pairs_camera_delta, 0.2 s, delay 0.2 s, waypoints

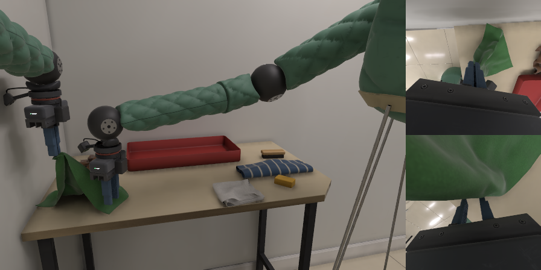R -250 170 777, -2 96 27, 19 -26 95, 27. L -376 39 717, 0 96 28, 4 -28 96, 2. Base. Camera 417, 0 -96 -28

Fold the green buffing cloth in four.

R: position x=-7 y=+23 z=+2 rotation rx=+0.5 ry=+2.8 rz=-0.6 | L: position x=+0 y=+0 z=+0 rotation rx=+0.0 ry=+0.1 rz=+0.0 grip=-2 | base forward=+0 left=+0 turn_left=+0.0
